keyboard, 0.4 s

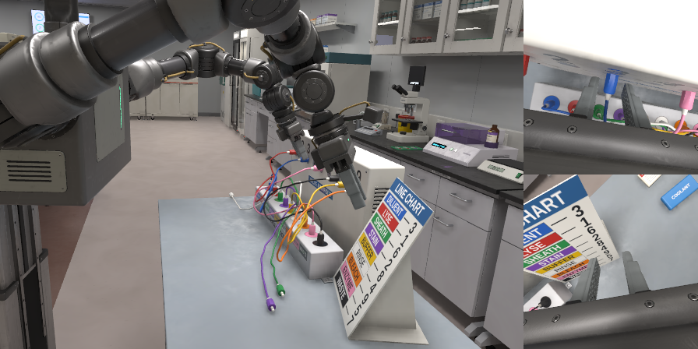R 187 228 725, 45 88 -13, -26 0 -96, 32. L 148 287 1372, 45 88 11, 26 -1 -97, 32. Base. Camera 519, 1 25 97, 100 -5 0

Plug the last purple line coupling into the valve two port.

L> a21 r35 s16 e6
